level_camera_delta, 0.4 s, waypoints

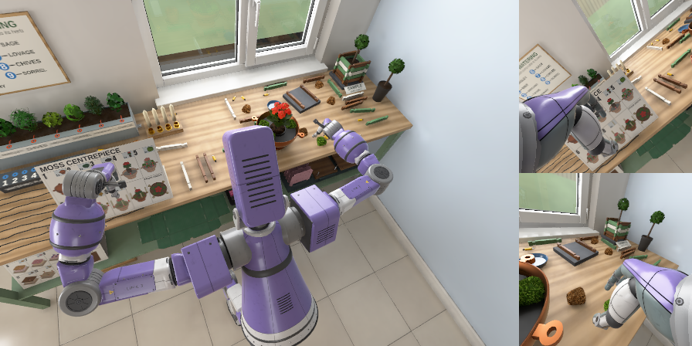R 396 1032 926, -28 93 24, 55 -5 83, 33, tips 15 14 124, 15 80 125, 7 43 74, -10 40 66. L -403 813 436, 0 100 0, 29 0 -96, 33, tips 15 -14 124, 15 -80 125, 7 -44 74, -10 -40 66. Base. Camera 1947, 8 84 53, 100 -9 0

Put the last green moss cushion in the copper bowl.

R546526474503549507501t500500500i500500500m500500500r500500500 L500500500500500500501t500500500i500500500m500500499r500500500 B500500500
